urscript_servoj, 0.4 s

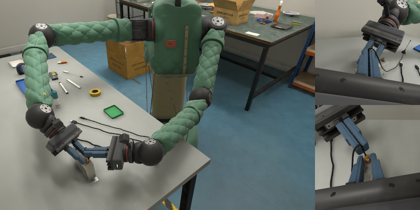R joints 106 61 -119 82 -27 41 -71, 931 -445 91, 43 70 -57, 85 -52 1, 15. L joints 63 -17 -34 41 -77 62 -75, 936 -427 124, -10 -99 -5, -99 10 0, 2. Torso joints 527. Camera 1476 -254 689, -82 8 -57, 8 100 2
servoj([1.8419, 1.0564, -2.0809, 1.4232, -0.4775, 0.7230, -1.2421]) # right
rq_move(219) # right
servoj([1.0994, -0.3008, -0.5853, 0.7182, -1.3358, 1.0752, -1.3154]) # left
rq_move(251) # left
set_torso([0.527])

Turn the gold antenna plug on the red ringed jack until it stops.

servoj([1.7632, 0.9865, -2.0002, 1.2460, -0.4009, 1.0536, -1.4803]) # right
rq_move(203) # right
servoj([1.0970, -0.3013, -0.5873, 0.7212, -1.3375, 1.0732, -1.3144]) # left
rq_move(248) # left
set_torso([0.528])
